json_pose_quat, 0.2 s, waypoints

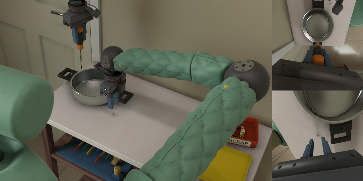R 676 128 65, 0 -1 -100, 100 2 0, 27. L 749 336 249, 0 1 -100, -98 19 0, 28. Base. Camera -202 -455 972, 68 38 -62, 51 -86 4
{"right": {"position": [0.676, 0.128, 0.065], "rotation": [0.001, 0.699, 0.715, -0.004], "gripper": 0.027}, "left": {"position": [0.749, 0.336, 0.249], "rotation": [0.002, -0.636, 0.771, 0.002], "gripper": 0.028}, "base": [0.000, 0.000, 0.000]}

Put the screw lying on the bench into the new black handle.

{"right": {"position": [0.676, 0.128, 0.059], "rotation": [0.000, 0.698, 0.716, -0.003]}, "left": {"gripper": 0.000}}
